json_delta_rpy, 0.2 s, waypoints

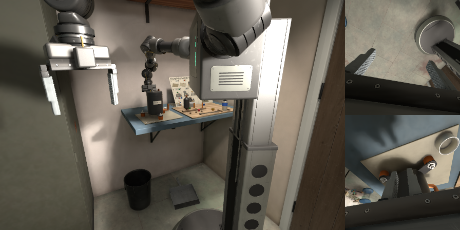R 405 -623 110, -11 29 -95, -93 -36 0, 20. L 401 299 283, 0 0 -100, -73 -69 0, 110. Base. Camera 206 650 356, 2 -96 -28, -100 -1 -3

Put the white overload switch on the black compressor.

{"right": {"position": {"x": -80.2, "y": -22.3, "z": 37.8}, "rotation": {"roll": -5.1, "pitch": -1.6, "yaw": 0.1}}, "left": {"position": {"x": -0.5, "y": 1.0, "z": 0.2}, "rotation": {"roll": 0.0, "pitch": -0.1, "yaw": 0.0}}, "base": {"forward": -0.1, "left": 0.0, "turn_left": 0.0}}
